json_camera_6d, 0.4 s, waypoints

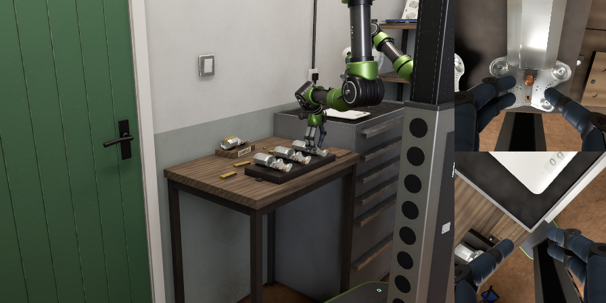R 564 -292 1941, 2 96 28, 100 -3 3, 39, tips 0 -29 145, 12 28 146, -12 28 146. L 366 -26 1806, 3 96 28, 71 -21 67, 33, tips 0 26 145, 12 -25 147, -12 -24 146. Base. Camera 558, -2 -96 -28
{"right": {"position": [0.564, -0.292, 1.941], "rotation": [-0.042, -0.274, 0.961, 0.999, -0.032, 0.035], "gripper": 0.039, "thumb": [0.000, -0.029, 0.145], "index": [0.012, 0.028, 0.146], "middle": [-0.012, 0.028, 0.146]}, "left": {"position": [0.366, -0.026, 1.806], "rotation": [-0.707, -0.180, 0.684, 0.707, -0.214, 0.674], "gripper": 0.033, "thumb": [0.000, 0.026, 0.145], "index": [0.012, -0.025, 0.147], "middle": [-0.012, -0.024, 0.146]}, "base": [0.000, 0.000, 0.000]}

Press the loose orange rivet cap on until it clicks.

{"right": {"position": [0.564, -0.292, 1.940], "rotation": [-0.042, -0.274, 0.961, 0.999, -0.032, 0.035], "gripper": 0.039, "thumb": [0.000, -0.029, 0.145], "index": [0.012, 0.027, 0.147], "middle": [-0.012, 0.027, 0.146]}, "left": {"position": [0.366, -0.027, 1.806], "rotation": [-0.707, -0.179, 0.684, 0.707, -0.214, 0.674], "gripper": 0.042, "thumb": [0.000, 0.030, 0.145], "index": [0.012, -0.029, 0.147], "middle": [-0.012, -0.028, 0.147]}, "base": [0.000, 0.000, 0.000]}
